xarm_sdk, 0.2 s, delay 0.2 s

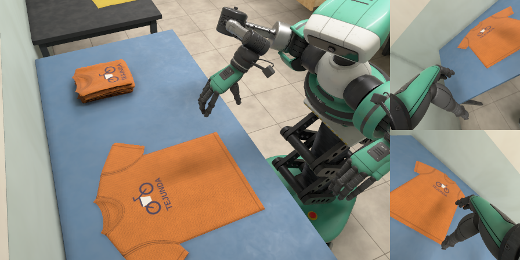R 542 -31 1035, 0 0 -100, 100 0 0, 96, tips 15 -12 123, 21 106 124, 4 106 125, -13 107 122, -28 104 102. L 384 360 1055, 0 0 -100, -100 0 0, 96, tips 15 12 123, 21 -106 124, 4 -106 125, -13 -107 122, -28 -104 102. Base. Camera 941 627 1753, -29 -62 -73, -91 42 0
right.set_servo_cartesian([541.6, -31.4, 1035.4, -180.0, 0.0, 90.0])
right.set_gripper_position(850)
right.move_thumb(14.9, -12.0, 123.1)
right.move_index(21.1, 105.6, 124.2)
right.move_middle(3.9, 106.3, 125.3)
right.move_ring(-12.5, 106.7, 121.6)
right.move_little(-28.2, 104.3, 102.2)
left.set_servo_cartesian([384.3, 360.3, 1055.2, 179.9, -0.3, -89.7])
left.set_gripper_position(850)
left.move_thumb(15.0, 12.0, 123.1)
left.move_index(21.1, -105.7, 124.2)
left.move_middle(4.0, -106.2, 125.3)
left.move_ring(-12.6, -106.9, 121.5)
left.move_little(-28.1, -104.4, 102.2)
base.move(0.0, 0.0, 0.0)

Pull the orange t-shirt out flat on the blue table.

left.set_servo_cartesian([390.1, 367.4, 1047.1, 179.9, -2.4, -87.4])
